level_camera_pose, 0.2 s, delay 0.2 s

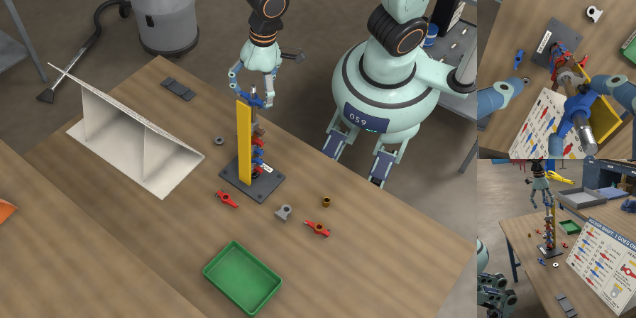R 28 842 826, -6 99 -8, -64 -10 -76, 80, tips 0 -47 146, 42 23 147, -43 24 147. Base. Camera 1171, -2 80 60, 100 2 0
R507710457494599492436490424080t500500500i500500500m500500500 B500500500

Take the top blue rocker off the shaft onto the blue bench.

R507701457501600501436501423066i490500498m510499499
